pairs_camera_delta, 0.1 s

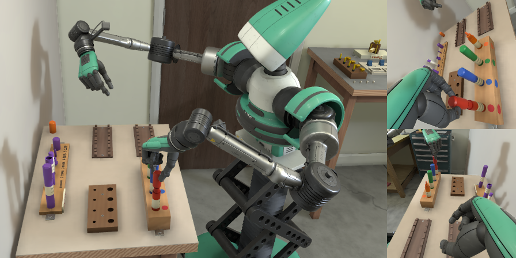R -287 -135 1459, 50 76 41, -7 51 -86, 21, tips 15 22 124, 15 72 126, 7 43 74, -10 40 66, -22 39 60. L -92 115 1124, -23 88 41, 66 45 -60, 9, tips 15 -31 124, 15 -64 125, 6 -45 63, -10 -42 56, -22 -41 51. Base. Camera 843, 9 -85 -51

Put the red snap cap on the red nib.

R: position x=+0 y=+0 z=+0 grip=-1 thumb thumb_x=+0 thumb_y=+0 thumb_z=+0 index index_x=+0 index_y=+1 index_z=-1 middle middle_x=+0 middle_y=+0 middle_z=+0 ring ring_x=+0 ring_y=+0 ring_z=-1 little little_x=+0 little_y=+0 little_z=+0 | L: position x=-1 y=+4 z=+4 grip=-9 thumb thumb_x=+1 thumb_y=-9 thumb_z=-3 index index_x=+1 index_y=+9 index_z=-2 middle middle_x=+0 middle_y=+1 middle_z=+0 ring ring_x=+0 ring_y=+0 ring_z=+0 little little_x=+1 little_y=+1 little_z=+1 | base forward=+0 left=+0 turn_left=+0.0
